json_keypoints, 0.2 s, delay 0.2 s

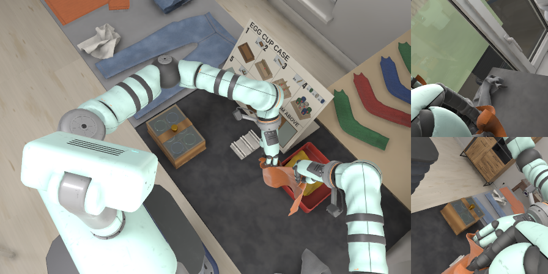R 464 -121 333, -1 3 -100, -24 97 3, 0, tips 9 35 105, 17 40 105, 3 43 107. L 454 -6 270, -1 -3 -100, 30 95 -3, 0, tips 14 -37 102, 18 -50 105, 4 -49 104. Base. Camera 87 -229 1228, 24 36 -90, 82 -57 0
{"right": {"points": [465.8, -124.9, 453.0, 466.7, -130.7, 332.7, 462.0, -111.3, 333.4], "thumb": [9.3, 34.6, 105.2], "index": [16.6, 39.9, 104.7], "middle": [3.3, 43.4, 107.0]}, "left": {"points": [455.7, -2.2, 390.0, 457.0, 3.8, 269.7, 451.0, -15.4, 270.4], "thumb": [14.3, -37.2, 102.3], "index": [17.7, -50.3, 105.0], "middle": [3.7, -49.4, 104.3]}, "base": [0.0, 0.0, 0.000]}

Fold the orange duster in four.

{"right": {"points": [459.9, -116.0, 465.8, 460.9, -121.5, 345.5, 456.6, -101.7, 346.3], "thumb": [15.0, 56.5, 96.8], "index": [16.3, 27.4, 99.3], "middle": [4.0, 33.8, 102.0]}, "left": {"points": [447.6, -5.2, 385.7, 448.4, 1.5, 265.4, 445.4, -18.2, 266.0], "thumb": [14.0, -47.3, 98.1], "index": [17.5, -39.6, 100.9], "middle": [4.1, -46.9, 103.4]}, "base": [0.0, 0.2, 0.000]}
